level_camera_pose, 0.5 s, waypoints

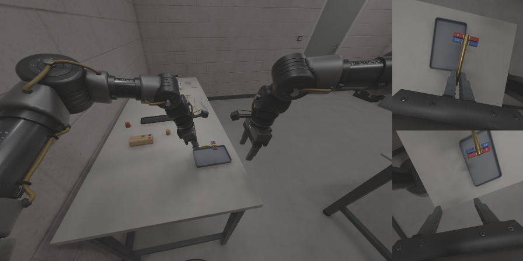R 193 372 351, -12 99 1, -1 -1 100, 72. L 1 418 415, 32 95 2, 11 -1 -99, 9. Base. Camera 1376, 0 62 78, 100 0 0
R548593338488599501499499600072 L500605354532595502511499401009 B500500500

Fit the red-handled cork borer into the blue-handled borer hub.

R555592338488599500499500600072 L512619365535593506518499402000
